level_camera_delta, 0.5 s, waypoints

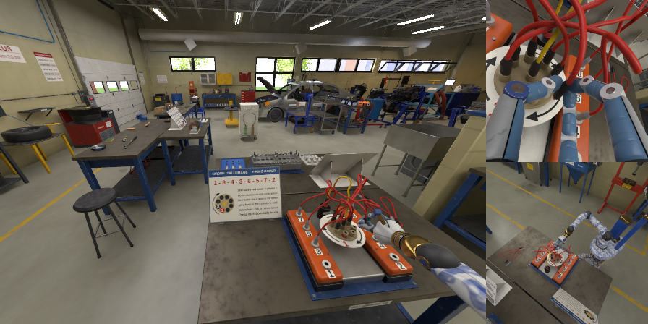R 513 527 489, 2 42 91, 100 -4 0, 5, tips 0 -15 146, 7 5 143, -4 6 142. Base. Camera 753, 0 46 89, 100 0 0

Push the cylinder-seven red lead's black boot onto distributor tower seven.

R503523533502503500507t500523486i478486482m518485484 B500500500
